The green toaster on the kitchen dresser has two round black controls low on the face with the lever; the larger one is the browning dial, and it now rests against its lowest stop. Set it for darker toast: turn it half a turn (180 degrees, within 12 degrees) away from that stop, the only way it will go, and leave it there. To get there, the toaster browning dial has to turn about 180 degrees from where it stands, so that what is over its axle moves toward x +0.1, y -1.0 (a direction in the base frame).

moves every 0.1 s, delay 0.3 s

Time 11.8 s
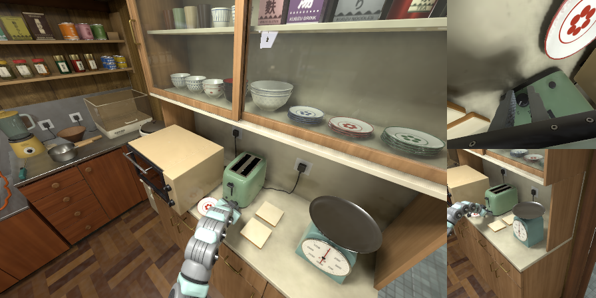C534 R509683389525562574424465555023e471655285

R498502501510500515500
R499501501510500515500
R499501501510500515511
R499501501508500512500
R499502500505500508500
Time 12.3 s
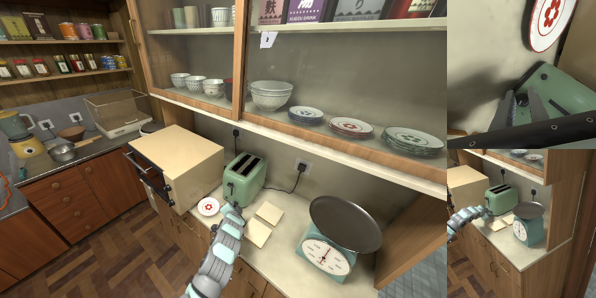C534 R508682389509550586439435544023e475659279

hold
R500500500
hold
hold
hold
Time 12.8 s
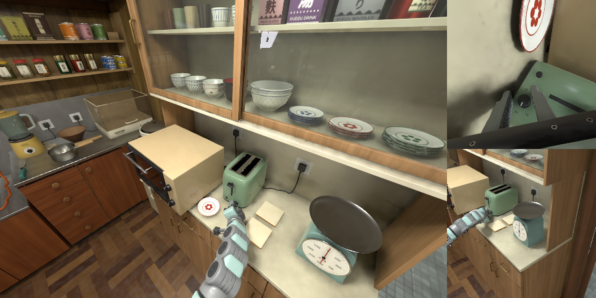C534 R508683389503543590448424538034e477661276

hold
R500501500496500495500
R500501500492499490500
R500500501490499487500
R501501500489500485500
R501502499488500485500
R500501499488500485500
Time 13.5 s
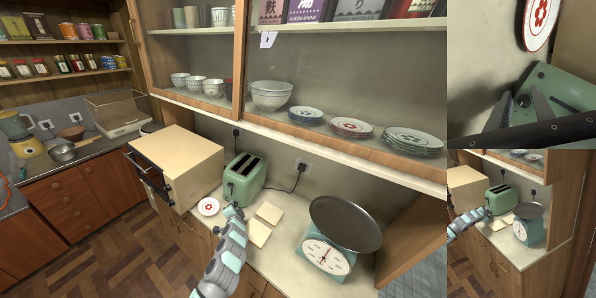C534 R508683389507549587440432543034e475659279

R501500500489500484500
R501500500489500484500
R501501499488501485500
R501500499488501485500
R501499499489500485500
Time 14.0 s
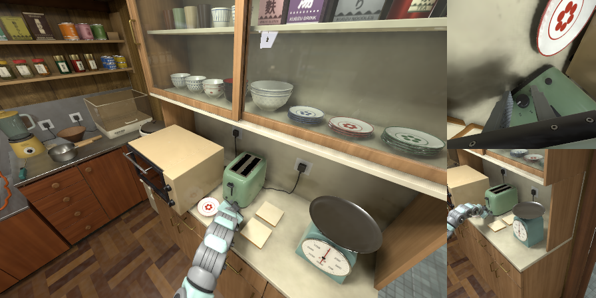C534 R508683389523561576425462554034e471655285

R501500499489500485500
R501500499488500485500
R501499499488500484500
R501499499489500484500
R501500499489500485500
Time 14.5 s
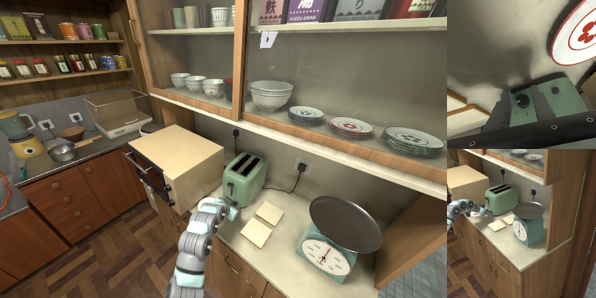C534 R509683389541567562419496558034e466651292

R501499499488500485500
R502499499488501485500
R500500499489500485500
R500498500489500484500
R500500498488500484500
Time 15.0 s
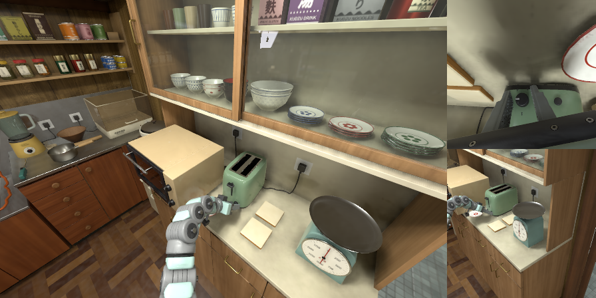C534 R510683388560564548423531555034e461647300

R500499499489500485479
R502499500492500489500
R500500499494500493500
hold
R500499500
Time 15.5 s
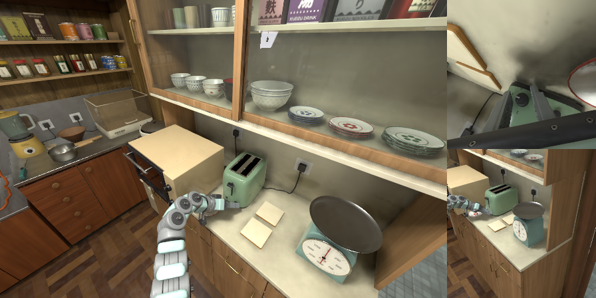C534 R510683388577552536436562546034e455643306

R500501501500500500500
hold
hold
hold
R499501501504500506500
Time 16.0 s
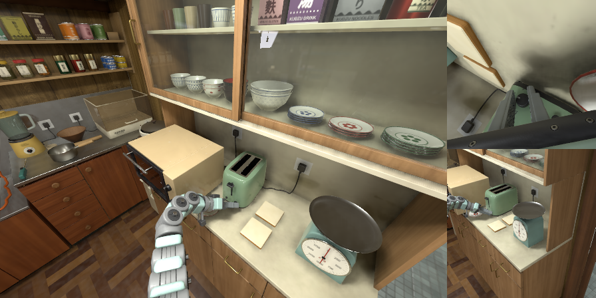C534 R510682388580550534439566544022e454642307

R499501501508500511500
R499501501510500514500
R498501502511500515500
R498501502512500515500
R499501502512500515500
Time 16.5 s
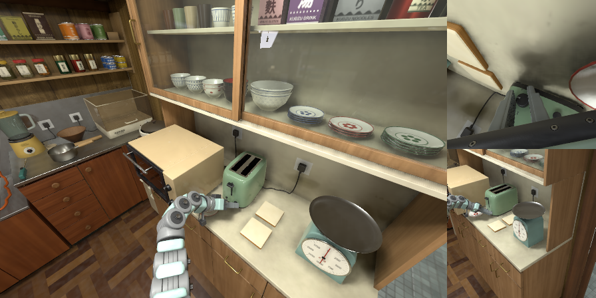C534 R510683388572557539432553550022e457645304

R499501502512500516500
R499501502512501516500
R499501502511501516500
R498501502511500515500
R499501502512500516500
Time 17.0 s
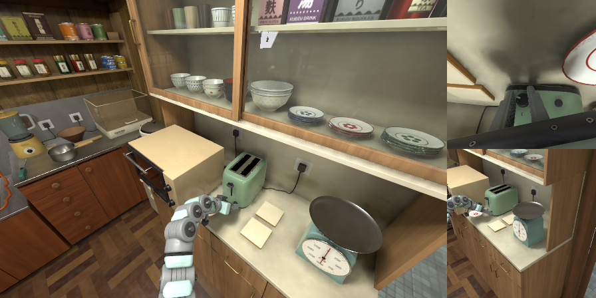C534 R509683388555566552421520558022e463649297

R499501502512500516500
R499501502512500516500e508504488
R499501502511500516500
R499501502511500516500
R499501502511500516500
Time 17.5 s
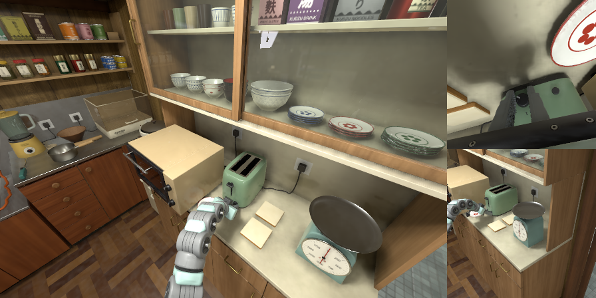C534 R508683389536566566420485558022e468652289

R499501502511500516500
R499501502511500516500
R499501502511501515500
R499501502511500516500
R499501502511500516500
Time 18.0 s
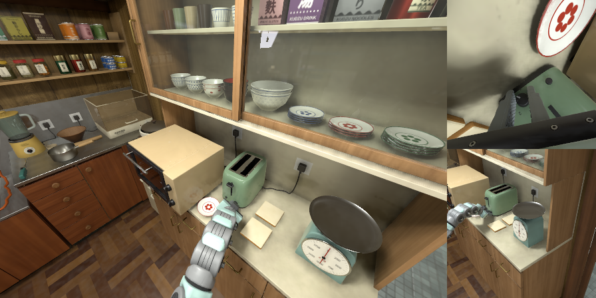C534 R508683389517558579429451551022e472655283

R499501502510500515512
R499501502508500512500
R500501501505500508500
R500501501502500504500
hold
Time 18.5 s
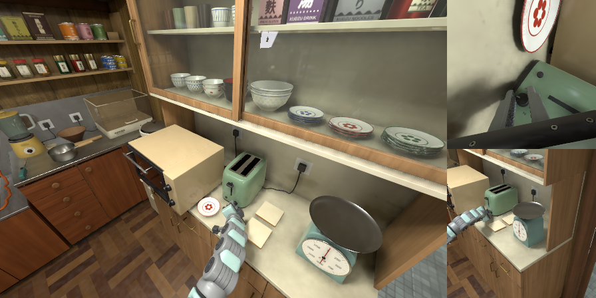C534 R507682389504544590446426539022e476660277

hold
hold
hold
hold
hold
hold
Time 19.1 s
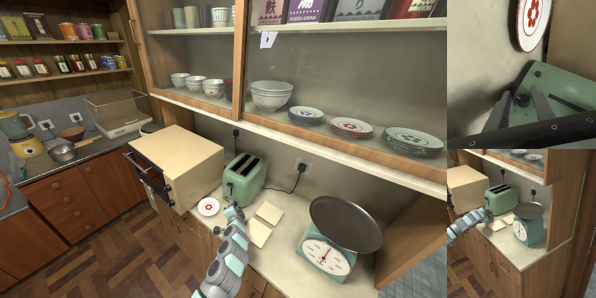C534 R508682390502543590448423538034e477660276

R501500500
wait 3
R499497493
R499493486499501498506
R497489477496501495500
R495484470494500492516
R493479465492501489500
R492476464491501488525
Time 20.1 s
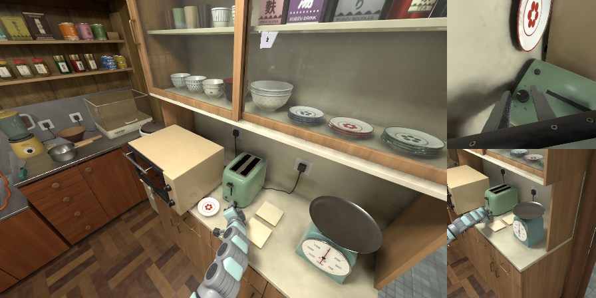C534 R507679384504545589446426540034e473659274

R491475469491501489500
R493478476492500490500
R495486487495500494500
hold
hold
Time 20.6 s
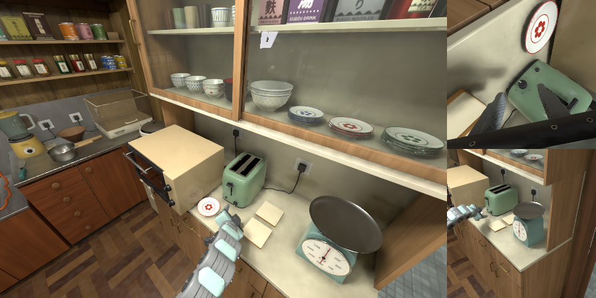C534 R504667367515555582434444549059e461653269

hold
hold
hold
hold
hold
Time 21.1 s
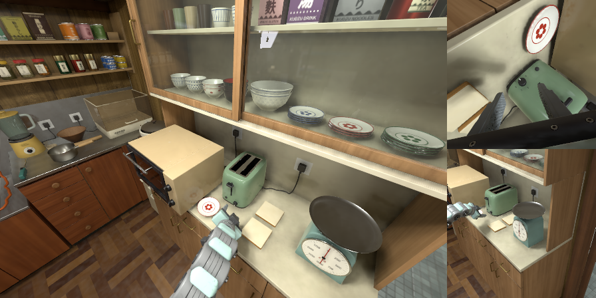C534 R503667366516556581433446550059e460653269

hold
hold
hold
hold
hold
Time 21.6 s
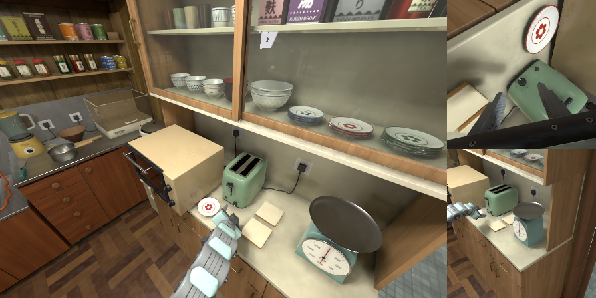C534 R503667366516556581433446550059e460653269

done
